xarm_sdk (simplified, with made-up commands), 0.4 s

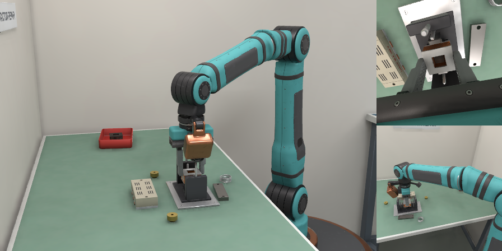R 487 400 930, 0 0 -100, -100 -8 0, 47. Camera 649 1530 1359, -13 -96 -26, -99 14 0
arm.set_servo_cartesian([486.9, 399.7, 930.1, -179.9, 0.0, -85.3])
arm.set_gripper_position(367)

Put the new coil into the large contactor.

arm.set_servo_cartesian([486.9, 399.5, 919.2, -179.9, 0.1, -85.3])
arm.set_gripper_position(305)
